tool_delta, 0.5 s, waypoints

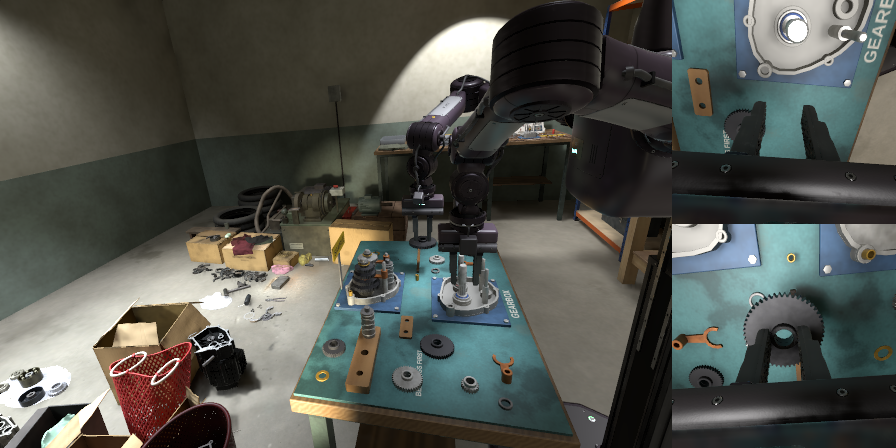R 213 398 889, 0 100 0, -97 0 26, 25. L 240 390 631, 0 100 0, 97 0 -25, 33. Base. Camera 508, -4 35 94, 99 10 0

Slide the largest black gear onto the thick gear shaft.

R662411460499500501490 L329497565500500500500 B500500500
